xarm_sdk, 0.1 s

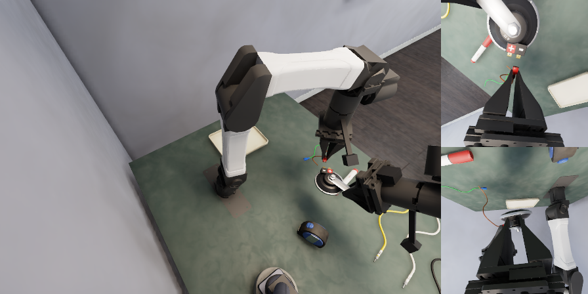R 262 62 984, -3 75 -66, -99 -11 -8, 19. L 297 165 988, 10 -8 -99, -64 76 -13, 8. Camera -119 61 1457, 33 50 -80, 83 -55 0
right.set_servo_cartesian([262.2, 61.7, 984.1, -173.1, 48.0, -78.4])
right.set_gripper_position(210)
left.set_servo_cartesian([296.9, 165.3, 987.6, -172.8, 1.3, -139.7])
left.set_gripper_position(91)

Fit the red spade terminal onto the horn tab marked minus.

right.set_servo_cartesian([262.2, 61.7, 984.2, -173.0, 47.9, -78.4])
right.set_gripper_position(97)
left.set_servo_cartesian([295.3, 162.8, 986.0, -173.2, 1.1, -140.3])
left.set_gripper_position(0)
